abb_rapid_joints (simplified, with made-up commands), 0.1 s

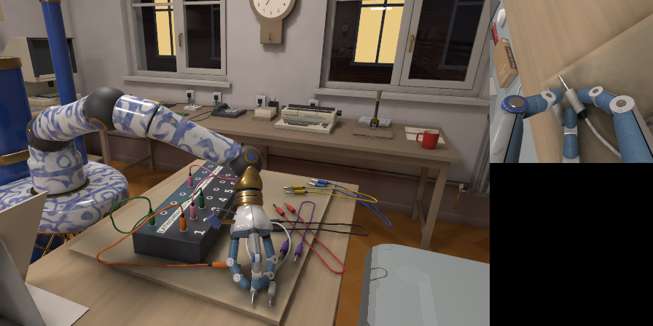R joints 11 66 41 62 -87 67 -78, 755 -52 30, 39 -55 -74, -43 60 -67, 22, tips 0 -20 146, 17 8 147, -16 8 146. Torso joints 507. Base. Camera 982 -508 478, -45 81 -36, 87 49 1
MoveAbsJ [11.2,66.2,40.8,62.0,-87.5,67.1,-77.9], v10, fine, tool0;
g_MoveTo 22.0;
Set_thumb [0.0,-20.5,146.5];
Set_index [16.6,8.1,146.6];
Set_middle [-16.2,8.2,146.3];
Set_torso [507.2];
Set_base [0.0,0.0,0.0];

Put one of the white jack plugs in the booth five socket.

MoveAbsJ [11.2,66.3,40.7,62.0,-87.6,67.0,-77.8], v30, fine, tool0;
g_MoveTo 0.1;
Set_thumb [0.0,-20.7,146.5];
Set_index [2.4,1.7,140.0];
Set_middle [-3.2,2.2,140.3];
Set_base [-0.1,0.1,0.0];
